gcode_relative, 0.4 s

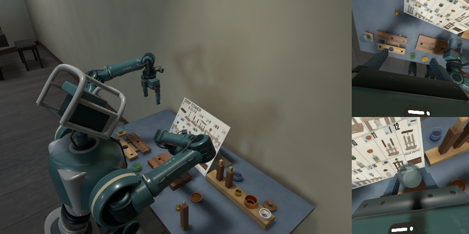R 503 1 141, 67 -15 -73, -21 -98 1, 54. L 466 267 370, 0 1 -100, 0 -100 -1, 110. Base. Camera -98 -717 924, 51 69 -51, 80 -60 -3

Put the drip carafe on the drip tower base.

T1 G91 G1 X-58.6 Y57.7 Z-42.4 A-0.1 B-0.2 C-2.8 S44.6
